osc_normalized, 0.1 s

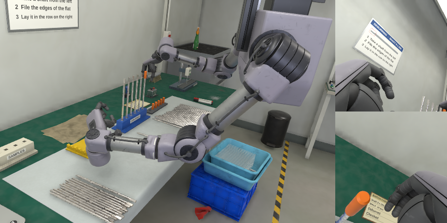R 480 -576 222, -5 0 -100, 82 -57 -4, 26, tips 15 26 124, 22 68 125, 5 68 125, -11 40 65, -27 38 58. L 550 -76 199, -20 -98 -9, -74 21 -64, 9, tips 15 -29 108, 22 -63 109, 5 -43 74, -11 -40 66, -27 -38 59. Base. Camera 258 923 646, 6 -93 -38, -99 -11 11

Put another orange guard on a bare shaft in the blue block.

[-0.022, -0.053, -0.137, 0.006, -0.008, 0.029, 0.46, 0.000, 0.000, 0.000, 0.000, 0.000, 0.000, 0.000, 0.000, 0.000, 0.000, 0.000, 0.000, 0.000, 0.000, 0.000, 0.000, 0.000, 0.000, 0.000, 0.000, 0.000, 0.82, 0.000, 0.000, 0.000, 0.000, 0.000, 0.000, 0.000, 0.000, 0.000, 0.000, 0.000, 0.000, 0.000, 0.000, 0.000, 0.000, 0.000, 0.000]
